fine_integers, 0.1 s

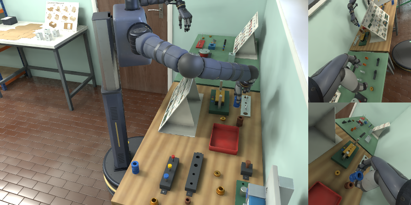R 526 -338 962, -1 -1 -100, 34 94 -1, 24, tips 15 27 124, 24 66 125, 6 67 125, -10 43 56, -22 42 51. L 418 400 1093, 0 0 -100, -33 94 0, 57, tips 15 -11 124, 24 -82 125, 6 -83 126, -10 -40 66, -21 -40 59. Base. Camera -6 -1329 1672, 9 82 -56, 99 -13 -4
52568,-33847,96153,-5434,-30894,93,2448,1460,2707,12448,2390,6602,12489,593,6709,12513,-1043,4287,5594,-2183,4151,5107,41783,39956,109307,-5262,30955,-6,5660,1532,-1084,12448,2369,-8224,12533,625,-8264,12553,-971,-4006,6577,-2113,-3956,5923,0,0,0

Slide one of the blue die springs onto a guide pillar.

54795,-29026,97140,-3810,-31138,98,957,1565,4108,12112,2296,6034,12330,586,5951,12232,-1066,4321,5570,-2108,4066,5190,41764,39960,109322,-5260,30959,-22,5640,1525,-1113,12447,2367,-8242,12534,620,-8292,12553,-978,-4018,6537,-2089,-3959,5930,-1,0,4
